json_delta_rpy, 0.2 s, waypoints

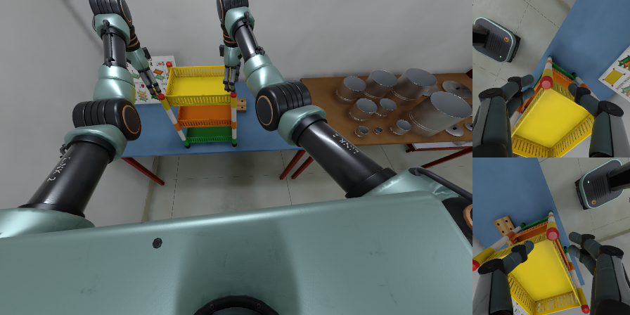R 666 -56 470, -2 0 -100, -92 40 1, 54, tips 0 -36 145, 12 35 147, -12 35 147. L 686 268 466, -1 2 -100, 89 46 0, 53, tips 0 36 146, 12 -35 147, -12 -34 147. Base. Camera 120 -7 901, 45 -5 -89, -11 -99 0

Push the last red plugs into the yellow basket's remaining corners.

{"right": {"position": {"x": -0.5, "y": 0.4, "z": 42.0}, "rotation": {"roll": -0.1, "pitch": 0.1, "yaw": 0.0}, "grip": 0.56, "thumb": {"thumb_x": 0.0, "thumb_y": -8.0, "thumb_z": -0.1}, "index": {"index_x": 0.0, "index_y": 8.1, "index_z": -0.1}, "middle": {"middle_x": 0.0, "middle_y": 8.1, "middle_z": -0.1}}, "left": {"position": {"x": 0.1, "y": 35.2, "z": 31.8}, "rotation": {"roll": -0.1, "pitch": 0.1, "yaw": 0.0}, "grip": 0.55, "thumb": {"thumb_x": 0.0, "thumb_y": 7.8, "thumb_z": -0.1}, "index": {"index_x": 0.0, "index_y": -8.2, "index_z": -0.2}, "middle": {"middle_x": 0.0, "middle_y": -9.0, "middle_z": -0.2}}, "base": {"forward": 0.2, "left": -0.2, "turn_left": 0.0}}
